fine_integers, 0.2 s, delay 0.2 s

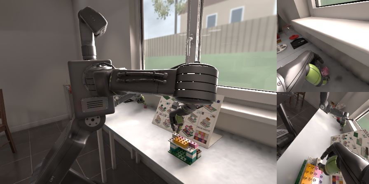R 392 -186 878, 0 -1 -100, -10 99 -1, 5, tips 16 32 124, 16 59 125, 6 44 74, -10 40 66, -21 39 59. L 522 495 802, 50 -6 -87, -13 -99 0, 30, tips 15 -16 124, 15 -78 126, 6 -44 74, -10 -40 66, -21 -39 60. Base. Camera -19 -738 1234, 35 91 -22, 93 -37 -3
39158,-18588,87782,1646,-31350,156,475,1550,3182,12354,1594,5949,12473,639,4365,7356,-984,4021,6551,-2108,3912,5909,52187,49481,80229,29966,-2008,8038,3018,1528,-1563,12427,1496,-7804,12554,632,-4358,7403,-1018,-4038,6568,-2118,-3897,5956,0,0,0

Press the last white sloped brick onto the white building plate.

39080,-18559,87793,4773,-31106,78,462,1455,3238,12458,1499,6116,12579,574,4309,7397,-983,4009,6650,-2131,3909,6001,52202,49485,80176,29963,-2005,8032,3046,1536,-1557,12427,1493,-7833,12554,633,-4395,7326,-1022,-4033,6508,-2080,-3903,5959,16,-6,2
